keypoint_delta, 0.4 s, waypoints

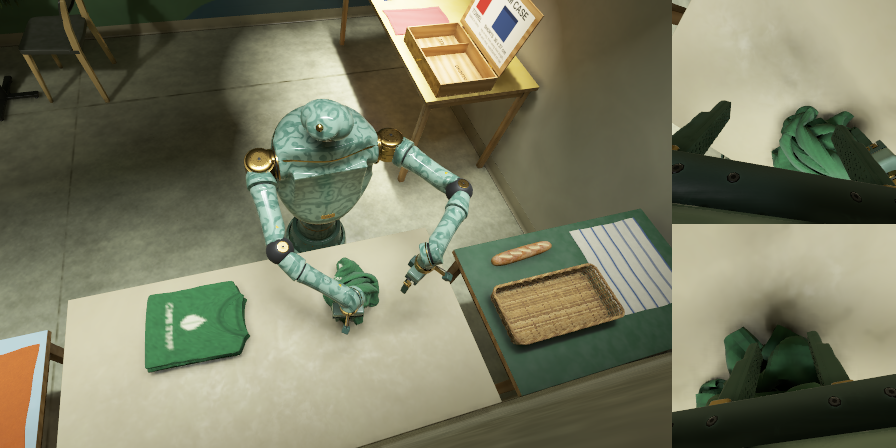R 145 1442 445, -1 100 0, -100 -1 -9, 50. L 380 1262 535, 0 100 0, -71 0 -71, 110. Base. Camera 2293, 7 86 51, 100 -8 0

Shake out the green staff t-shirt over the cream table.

R496510500 L500500500 B500500500
